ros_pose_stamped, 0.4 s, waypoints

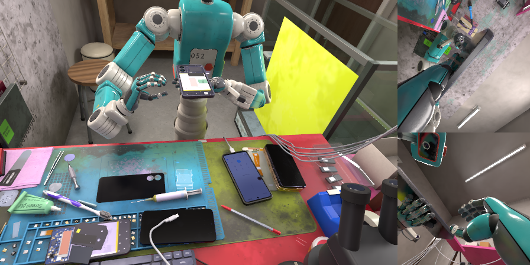R 366 -151 972, 1 100 7, -14 -7 99, 21, tips 10 15 82, 14 46 83, 3 46 83, -8 47 80, -18 48 72. L 331 -66 1001, 0 -47 88, 0 88 47, 21, tips 37 -68 49, 18 -96 63, 2 -101 67, -12 -97 63, -27 -83 54. Camera 834 -178 1273, -71 19 -68, 16 98 10
right_pose: {position: {x: 0.3663, y: -0.1509, z: 0.9723}, orientation: {x: -0.044, y: 0.681, z: 0.729, w: 0.057}}
right_gripper: {position: 0.0209}
right_thumb: {thumb_x: 0.0099, thumb_y: 0.0154, thumb_z: 0.0819}
right_index: {index_x: 0.0142, index_y: 0.0464, index_z: 0.0826}
right_middle: {middle_x: 0.0031, middle_y: 0.0460, middle_z: 0.0827}
right_ring: {ring_x: -0.0084, ring_y: 0.0466, ring_z: 0.0803}
right_little: {little_x: -0.0181, little_y: 0.0479, little_z: 0.0719}
left_pose: {position: {x: 0.3306, y: -0.0663, z: 1.0013}, orientation: {x: 0.243, y: -0.002, z: -0.002, w: 0.970}}
left_gripper: {position: 0.0205}
left_thumb: {thumb_x: 0.0373, thumb_y: -0.0680, thumb_z: 0.0495}
left_index: {index_x: 0.0176, index_y: -0.0958, index_z: 0.0628}
left_middle: {middle_x: 0.0025, middle_y: -0.1011, middle_z: 0.0670}
left_ring: {ring_x: -0.0117, ring_y: -0.0966, ring_z: 0.0633}
left_little: {little_x: -0.0268, little_y: -0.0831, little_z: 0.0537}

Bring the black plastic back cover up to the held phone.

right_pose: {position: {x: 0.3663, y: -0.1507, z: 0.9721}, orientation: {x: -0.044, y: 0.681, z: 0.729, w: 0.057}}
right_gripper: {position: 0.0261}
right_thumb: {thumb_x: 0.0099, thumb_y: 0.0084, thumb_z: 0.0829}
right_index: {index_x: 0.0132, index_y: 0.0544, index_z: 0.0836}
right_middle: {middle_x: 0.0032, middle_y: 0.0380, middle_z: 0.0767}
right_ring: {ring_x: -0.0084, ring_y: 0.0416, ring_z: 0.0773}
right_little: {little_x: -0.0181, little_y: 0.0459, little_z: 0.0719}
left_pose: {position: {x: 0.3306, y: -0.0665, z: 1.0019}, orientation: {x: 0.243, y: -0.002, z: -0.002, w: 0.970}}
left_gripper: {position: 0.0203}
left_thumb: {thumb_x: 0.0366, thumb_y: -0.0681, thumb_z: 0.0493}
left_index: {index_x: 0.0179, index_y: -0.0961, index_z: 0.0630}
left_middle: {middle_x: 0.0025, middle_y: -0.1009, middle_z: 0.0676}
left_ring: {ring_x: -0.0117, ring_y: -0.0954, ring_z: 0.0647}
left_little: {little_x: -0.0268, little_y: -0.0820, little_z: 0.0559}
